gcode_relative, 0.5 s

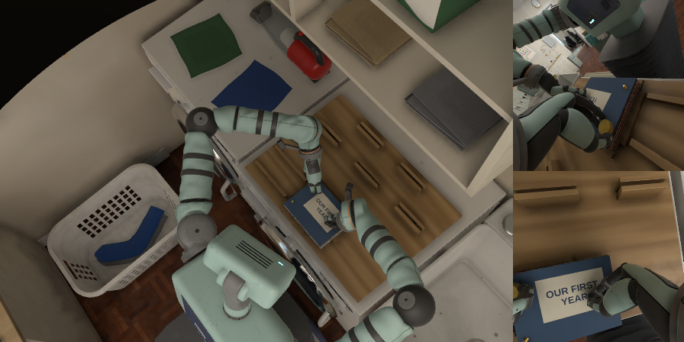R 425 90 911, -41 67 -62, 32 -53 -79, 0, tips 13 32 103, 18 41 105, 4 36 103. L 463 207 913, 0 0 -100, 41 91 0, 21, tips 13 -22 104, 19 -57 106, 4 -54 105. Base. Camera 144 -269 2485, 13 36 -92, 78 -61 -13

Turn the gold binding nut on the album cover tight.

T2 G91 G1 X-0.4 Y0.5 Z-0.3 A0.2 B0.2 C7.6 S30.3
T2 M100 (thumb) 0.0 5.1 0.3
T2 M100 (index) 0.3 -4.0 0.0
T2 M100 (middle) 0.6 -5.0 0.7
